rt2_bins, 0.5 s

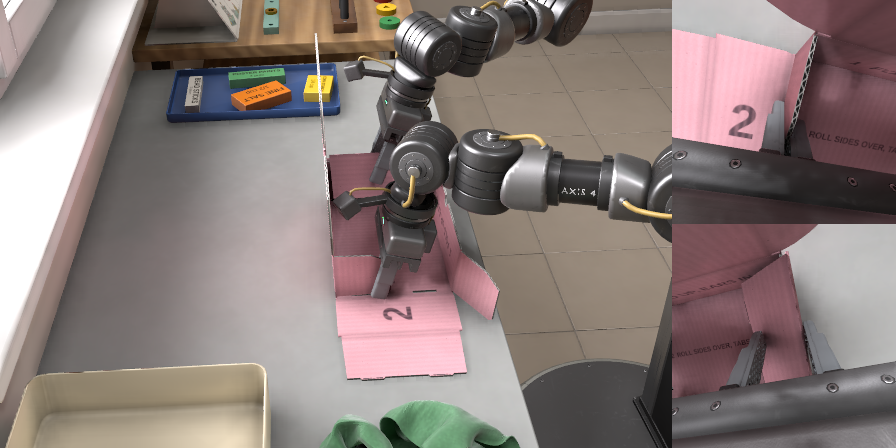R 461 -102 67, 35 2 -94, -6 -100 -5, 42. L 490 122 17, 26 -1 -97, -6 -100 0, 3. Base. Camera 632 1035 775, -8 -81 -58, -99 11 -3

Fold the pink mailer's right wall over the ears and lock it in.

0 131 122 104 124 112 127 203 128 128 128 128 128 128 248 128 128 128
